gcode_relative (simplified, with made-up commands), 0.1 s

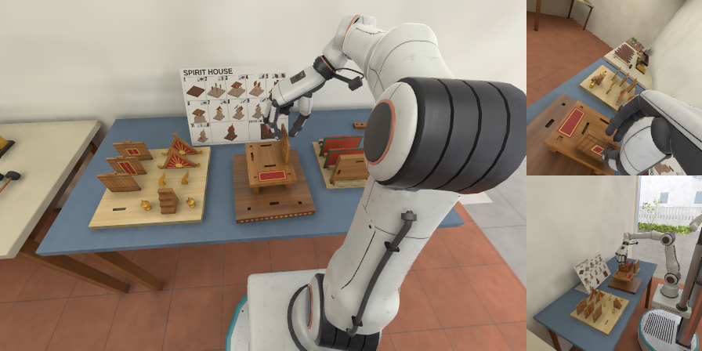R 539 44 183, -2 5 -100, 1 100 5, 23, tips 21 44 176, 34 89 178, 9 89 178, -14 57 93, -30 55 85. Base. Head -4 51. Camera 17 151 615, 63 -4 -78, -7 -100 0

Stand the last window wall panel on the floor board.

G91 G1 X1.2 Y2.9 Z12.6 A-0.4 B-0.1 C-1.5 S23.5
